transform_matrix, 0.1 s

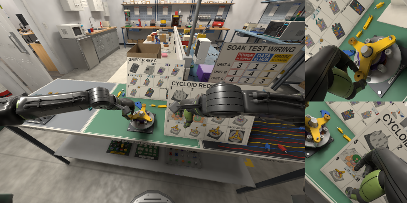R 379 -130 1051, 0 0 -100, 99 11 0, 25, tips 15 19 124, 15 75 125, 7 44 74, -10 40 66, -21 39 59. L 473 126 969, 1 1 -100, -87 49 -1, 9, tips 20 -30 123, 15 -63 125, 7 -45 63, -10 -43 56, -22 -42 51. Base. Head 0 41. Camera 107 1 1397, 75 0 -66, 0 -100 0
right matrix: -0.114 0.993 -0.002 0.379 0.993 0.114 -0.003 -0.130 -0.003 -0.002 -1.000 1.051; gripper: 0.025; thumb: 0.015 0.019 0.124; index: 0.015 0.075 0.125; middle: 0.007 0.044 0.074; ring: -0.010 0.040 0.066; little: -0.021 0.039 0.059
left matrix: -0.491 -0.871 0.011 0.473 -0.871 0.491 0.007 0.126 -0.011 -0.007 -1.000 0.969; gripper: 0.009; thumb: 0.020 -0.030 0.123; index: 0.015 -0.063 0.125; middle: 0.007 -0.045 0.063; ring: -0.010 -0.043 0.056; little: -0.022 -0.042 0.051
base: 0.000 0.000 0.000
head: 0.001 0.721

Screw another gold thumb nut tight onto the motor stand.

right matrix: -0.114 0.993 -0.001 0.379 0.993 0.114 -0.003 -0.130 -0.003 -0.001 -1.000 1.051; thumb: 0.015 0.020 0.124; index: 0.015 0.075 0.126; middle: 0.007 0.044 0.073
left matrix: -0.506 -0.863 0.010 0.473 -0.863 0.506 0.006 0.126 -0.010 -0.006 -1.000 0.969; gripper: 0.000; thumb: 0.016 -0.066 0.106; index: 0.023 -0.028 0.106; little: -0.021 -0.042 0.051
head: 0.003 0.720
